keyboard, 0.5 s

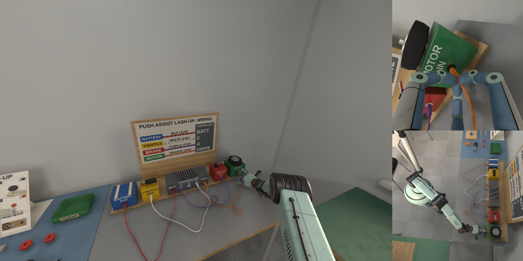R 329 694 768, -30 39 87, 13 92 -36, 5, tips 0 -12 132, 9 5 132, -8 4 132. Base. Head -19 23. Camera 739, 0 39 92, 100 0 0

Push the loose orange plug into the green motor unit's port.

> a3 w10 x5 thumb 0 -3 3 index 4 3 4 middle -4 3 4
